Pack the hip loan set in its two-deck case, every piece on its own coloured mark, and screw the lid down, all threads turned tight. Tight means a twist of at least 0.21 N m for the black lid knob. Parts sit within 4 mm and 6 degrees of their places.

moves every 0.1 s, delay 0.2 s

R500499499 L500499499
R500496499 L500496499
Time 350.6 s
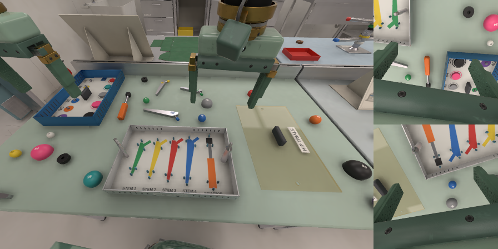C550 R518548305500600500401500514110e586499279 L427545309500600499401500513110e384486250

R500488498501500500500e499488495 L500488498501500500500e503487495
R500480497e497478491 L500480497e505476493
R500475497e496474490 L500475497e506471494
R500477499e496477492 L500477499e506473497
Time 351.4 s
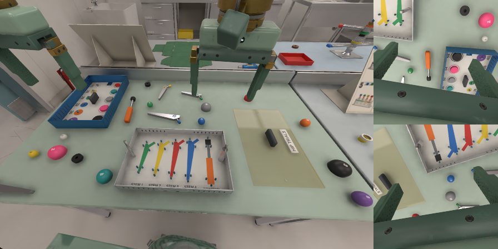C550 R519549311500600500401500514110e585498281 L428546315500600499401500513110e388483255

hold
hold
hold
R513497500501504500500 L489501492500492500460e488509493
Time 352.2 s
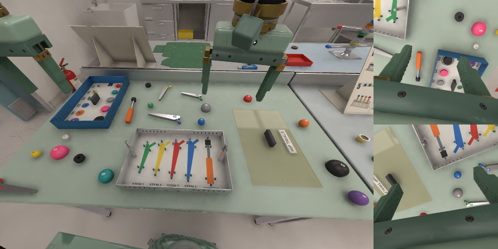C550 R531551312500600500404500528110e593499278 L416551309500600500401500484047e381488248

R551525503500517499500 L455534474500467501500
R549527503500516499500 L455535474500467501500
R547529503500515499500 L456536475500468501500
R547531503500515499500 L458539476500469501500
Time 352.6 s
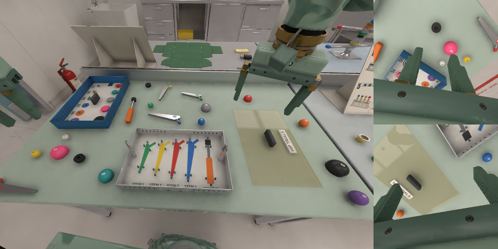C550 R550560314500600500413499549110e609507271 L400564299501600500416501445040e374496232

R545531503500515499500 L459542477500470501500
R534528502500511499500 L460543477500470501500
R522523501500507500500 L459544477500470501500
R511513500500504500500 L458544477500471501500e496507493
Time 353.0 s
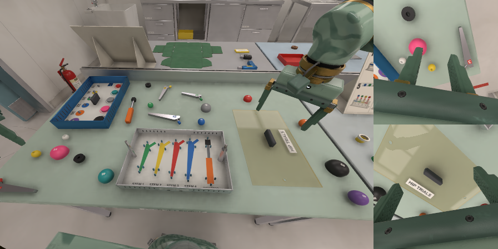C550 R569575316500600500425500566110e619516264 L380584288500600500454500411040e373499223

L460542478500472501500
L469537482500478501500
L479530487500485501500
R500500500 L489517493500492501500
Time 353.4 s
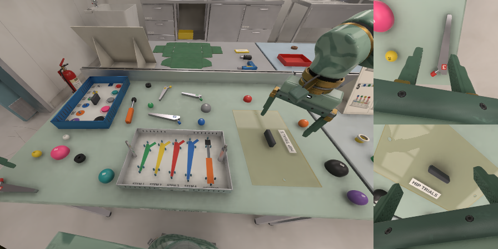C550 R571577316500600500427500568110e621518263 L366602280500600500488500401040e372503222

hold
hold
hold
hold
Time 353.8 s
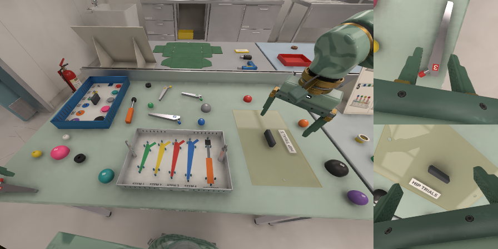C550 R571578316500600500427500568110e621518263 L364604279499600500492500400040e371504223

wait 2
Le496513490
Le493524482
Le493527482
Le494527485
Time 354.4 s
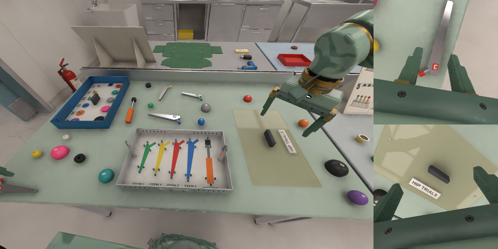C550 R571578316500600500427500568110e621518263 L364604279499600500492500400040e369509219

Le495527486
Le496527488
Le497527489
Le497528490
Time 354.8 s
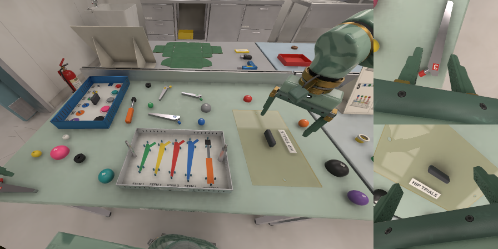C550 R571577316500600500427500568110e621518263 L364604279499600500492500400040e367520212

Le498529491
Le499529493
Le500529494
Le501529495
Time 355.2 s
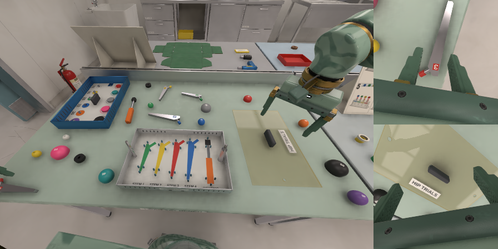C550 R571577316500600500427500568110e621518263 L364604279499600500492500400040e367533208

Le502530495
Le502528499
Le503528498
L499500499
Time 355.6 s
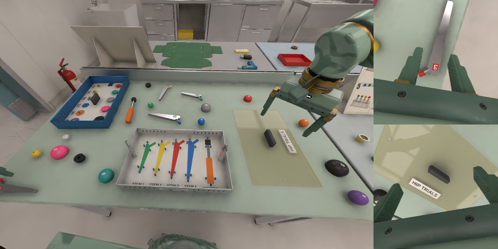C550 R571577316500600500427500568110e621518263 L364604279499600500492500400040e367545207

hold
hold
L500500499
L499504498500500499500
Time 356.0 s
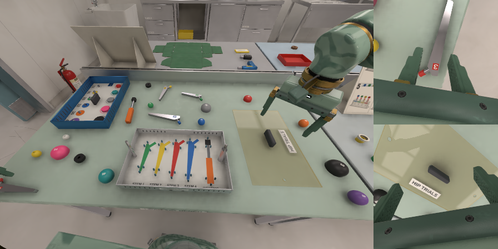C550 R571577316500600500427500568110e621518263 L364604279499600500492500400040e368550206

L498508497500499499500e502507498
L498513497
L498516498
L499517499
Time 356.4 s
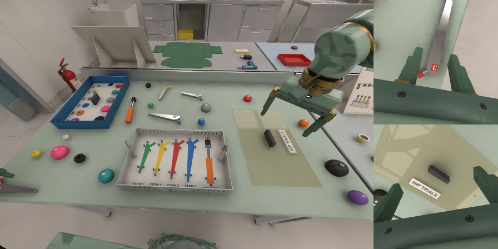C550 R571577316500600500427500568110e621518263 L363608278500600500493500400040e368552206

L500515499
L500510499e500506500
L500505500e502506500
L500502500
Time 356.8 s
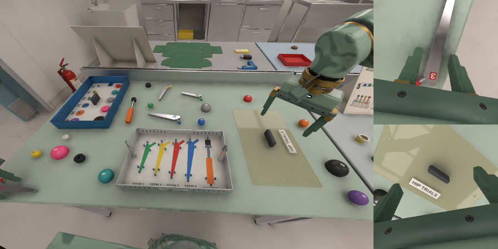C550 R571577316500600500427500568110e621518263 L363614278500600500493500400040e369554206

hold
hold
hold
L500500500500500500460
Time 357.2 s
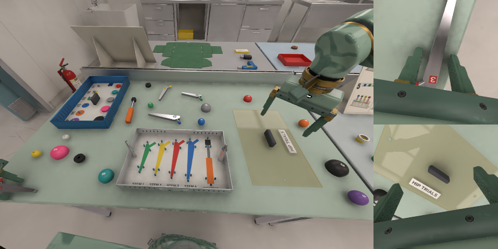C550 R571577316500600500427500568110e621518263 L363615278500600500493500400040e369555206

hold
hold
hold
L506493501500502500500
L517483504500506500500
